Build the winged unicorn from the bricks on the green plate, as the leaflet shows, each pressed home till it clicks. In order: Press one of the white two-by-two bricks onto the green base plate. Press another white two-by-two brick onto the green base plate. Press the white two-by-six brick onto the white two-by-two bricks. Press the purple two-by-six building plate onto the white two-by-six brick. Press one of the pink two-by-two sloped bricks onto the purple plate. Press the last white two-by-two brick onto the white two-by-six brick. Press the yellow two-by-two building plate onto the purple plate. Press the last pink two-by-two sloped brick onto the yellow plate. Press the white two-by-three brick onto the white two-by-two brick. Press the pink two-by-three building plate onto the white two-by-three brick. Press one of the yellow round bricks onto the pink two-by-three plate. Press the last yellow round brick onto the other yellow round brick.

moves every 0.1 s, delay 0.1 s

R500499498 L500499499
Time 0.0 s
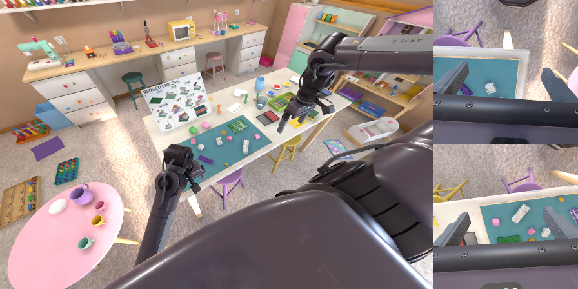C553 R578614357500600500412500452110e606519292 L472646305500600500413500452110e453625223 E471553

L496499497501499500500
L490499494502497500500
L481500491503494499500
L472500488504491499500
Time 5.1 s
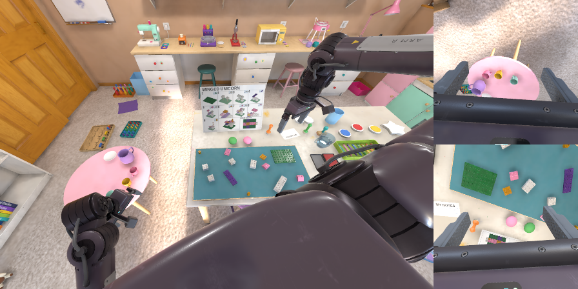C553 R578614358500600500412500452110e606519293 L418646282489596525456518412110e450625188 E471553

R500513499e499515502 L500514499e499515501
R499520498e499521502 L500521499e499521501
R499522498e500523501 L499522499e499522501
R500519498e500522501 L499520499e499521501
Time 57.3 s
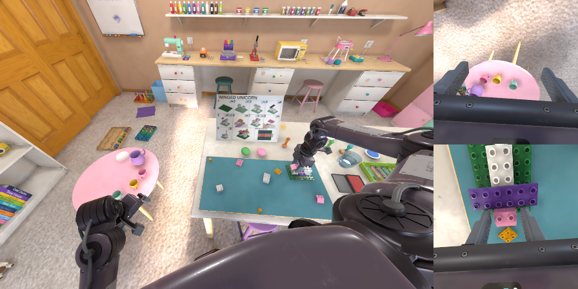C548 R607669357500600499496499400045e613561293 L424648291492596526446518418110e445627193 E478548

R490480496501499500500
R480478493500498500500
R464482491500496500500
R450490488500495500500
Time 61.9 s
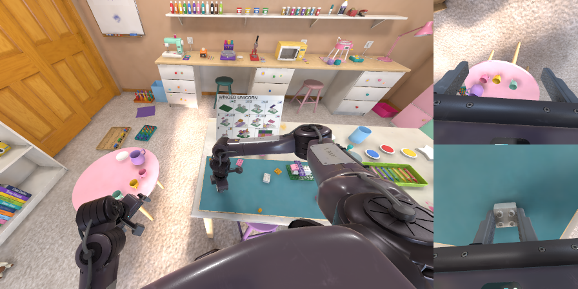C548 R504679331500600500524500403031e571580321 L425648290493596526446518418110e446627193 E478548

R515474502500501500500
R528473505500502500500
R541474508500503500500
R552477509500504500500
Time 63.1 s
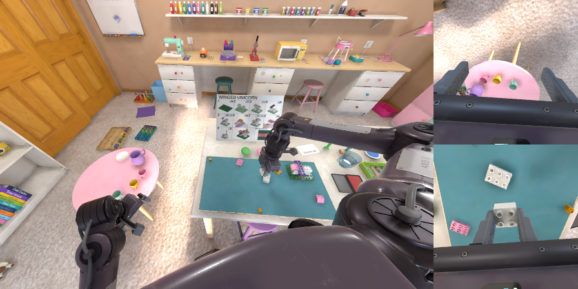C548 R561657343500600500511500401031e612560297 L424648291492596526446518418110e445627193 E478548

R560496511500504500500
R561498511500504500500
R561498511501504500500
R560500512501504499500
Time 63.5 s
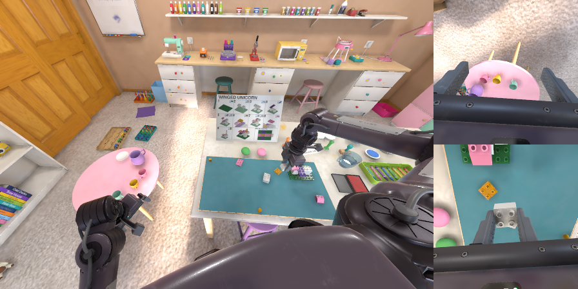C548 R588655349500600499505499400031e617556288 L424648291492596526446518418110e445627193 E478548

R559502511500504499500
R553504510500504500500
R546506508500503500500
R535510505501502499500
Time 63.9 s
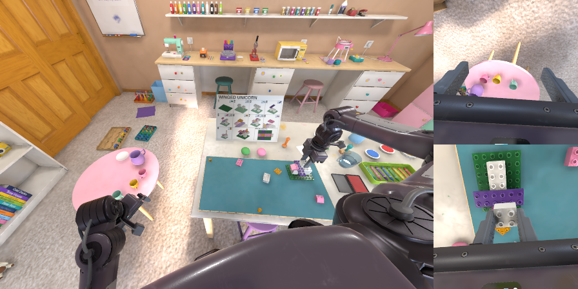C548 R616657355499600500498500400031e617557288 L424648291492596526446518418110e445627193 E478548

R523511503501502499500
R511509501
R503506500
R499503499
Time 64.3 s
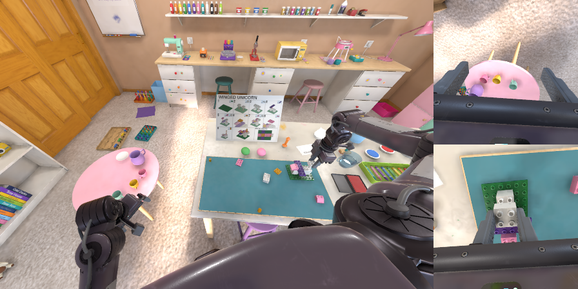C548 R625661356500600500496500400031e615559290 L424648291492596526446518418110e445627193 E478548

hold
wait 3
R499498498
hold
hold
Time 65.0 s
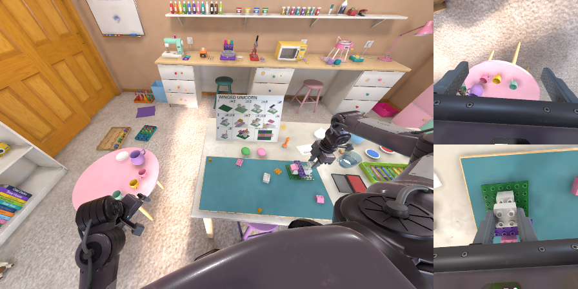C548 R625662356500600500496500400031e616559290 L424648291492596526446518418110e445627193 E478548

hold
R499504499
R499509499500499500500
R499511498
R500509498
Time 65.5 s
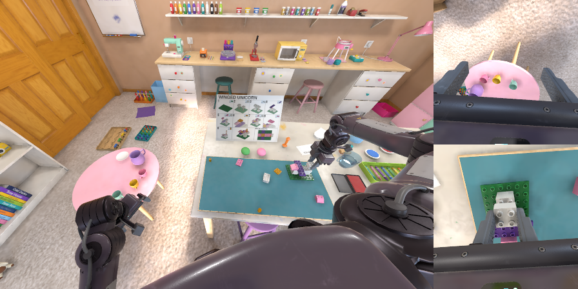C548 R625665356500600500497500400031e615560291 L424648291492596526446518418110e445627193 E478548

R499506499
R499503499
R499502499
R500501499
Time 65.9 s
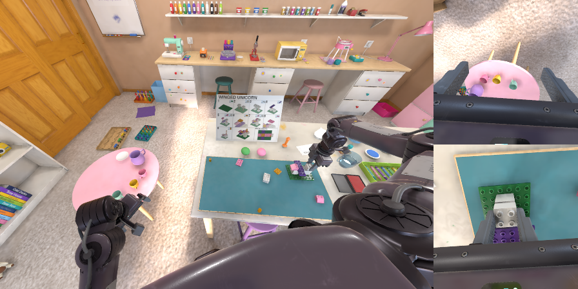C548 R625668356500600500497500400031e614561292 L424648291492596526446518418110e445627193 E478548

R500500499
hold
hold
R500503499
R500506499
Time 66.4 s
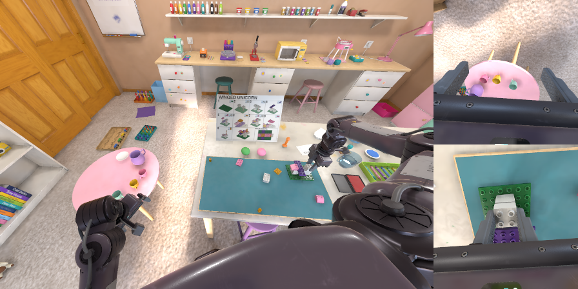C548 R625668356500600500497500400031e614561293 L424648291492596526446518418110e445627193 E478548

R500508499
R500509499
hold
hold
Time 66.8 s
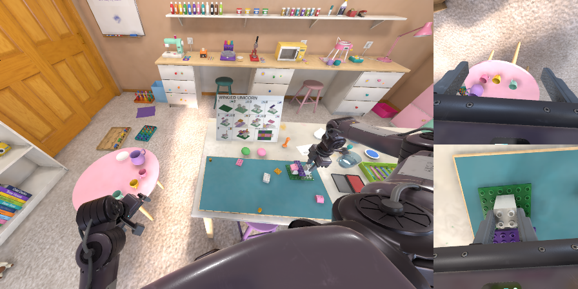C548 R626669357500600500497500400031e614562294 L424648291493596527446519418110e446627194 E478548

R500505499
R500501498
hold
hold
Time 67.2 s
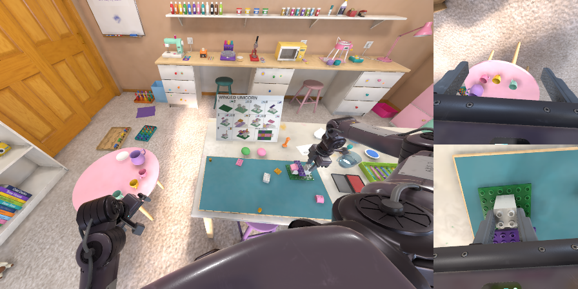C548 R625669357500600500497500400031e614562293 L424648291492596526446518418110e445627194 E478548

R499500498
hold
R499500498500500500514
hold
hold
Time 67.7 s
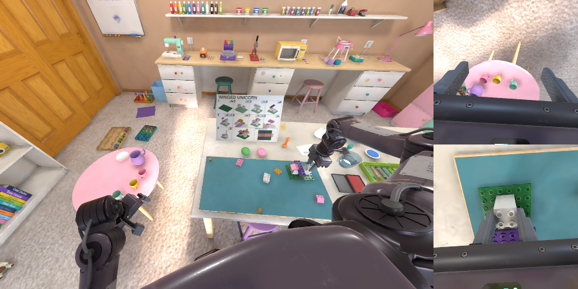C548 R625669356500600500497500400031e614561293 L424648291492596526446518418110e445627193 E478548

hold
hold
hold
R500498499
R500493499
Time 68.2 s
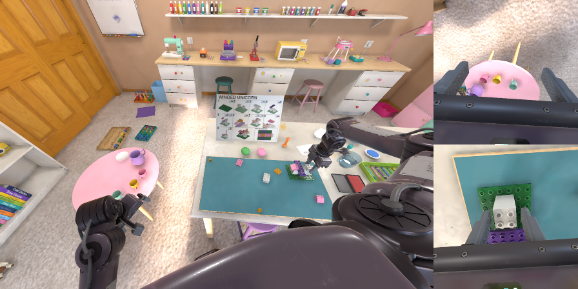C548 R625669356500600500497500400045e614561292 L424648291492596526446518418110e445627193 E478548

R499486499500500500490
R498477499500499500500
R494471499500496500500
R478476499500486500500
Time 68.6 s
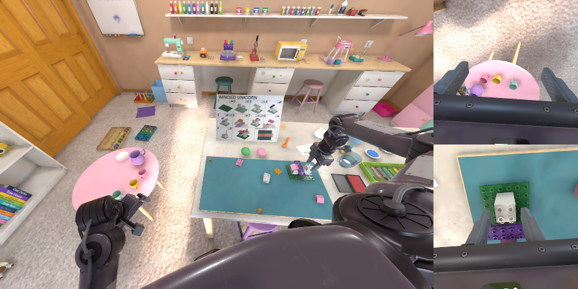C548 R625664356500600500497500400045e615559291 L424648290492596526446518418110e445627193 E478548

R460487500500476500500
R449500502500471500500
R446511502500470500500
R451518501500473500500
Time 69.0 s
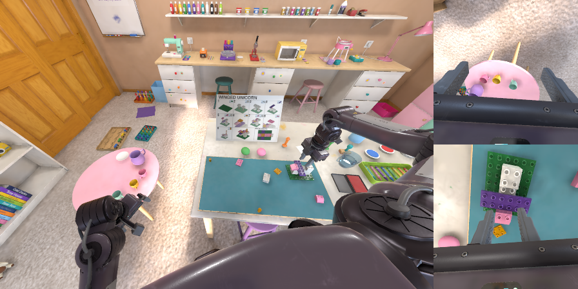C548 R610658357500600500528500404035e616558290 L424648291492596526446518418110e445627193 E478548

R458521500500478500500
R468520500500486500500
R476517500500491500500
R485511499
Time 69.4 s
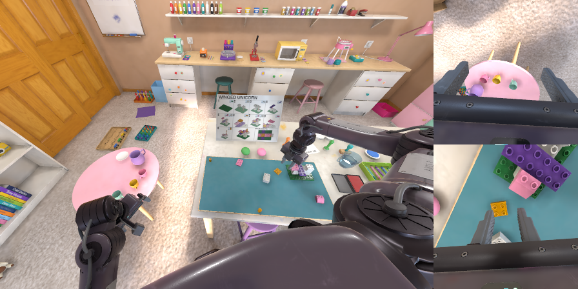C548 R592667358500600500558500418035e612562295 L424648290492596526446518418110e445627193 E478548

R491507499
R496503499
R499500499500500500500
hold
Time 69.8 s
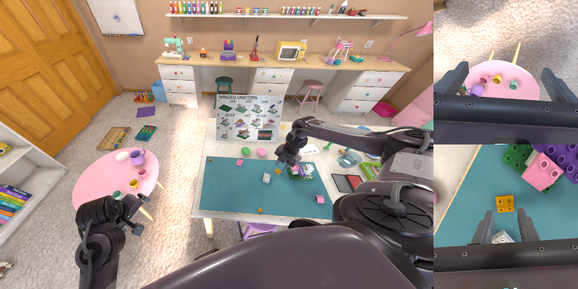C548 R587671358500600500561500421035e610565298 L424648290492596526446518418110e445627193 E478548

hold
R499505499
R499512499500499500500
R499518499
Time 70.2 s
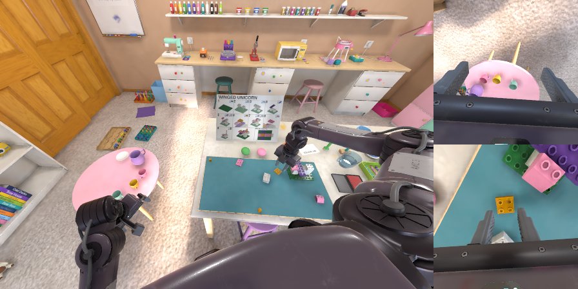C548 R587673358500600499561499421035e609566299 L424648291492596526446518418110e445627193 E478548

R499519500
R499514499
R500507498501500500466
hold
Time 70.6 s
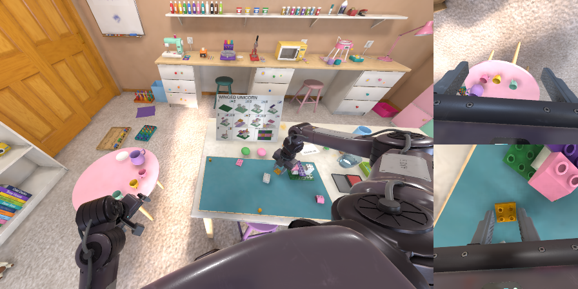C548 R587680358500600499562499421035e608568300 L424648290492596526446518418110e445627193 E478548

R500500498
R499499499
hold
hold
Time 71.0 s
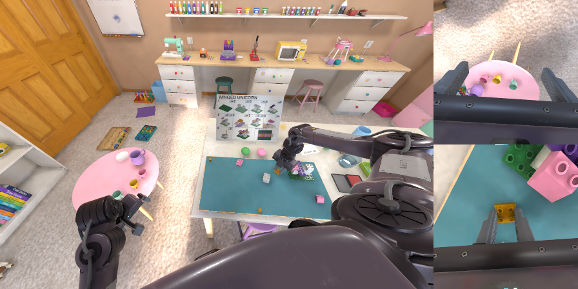C548 R587680358500600500562500421025e608569300 L424648291492596526446518418110e445627193 E478548

R500498499
R500494499
R500488499
R501479499500501500500
R503471499500503500500
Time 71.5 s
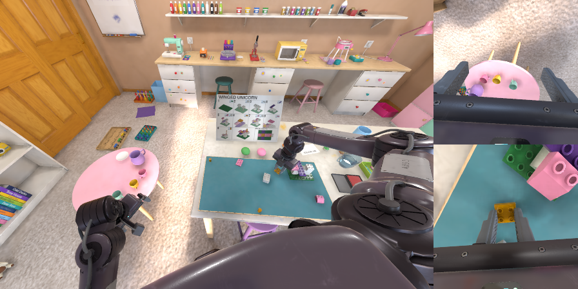C548 R587678358500600500562500421025e608568299 L424648290492596526446518418110e445627193 E478548

R511465498500509500500
R522462497500517500500
R534465497500526500500
R542473496499532500500
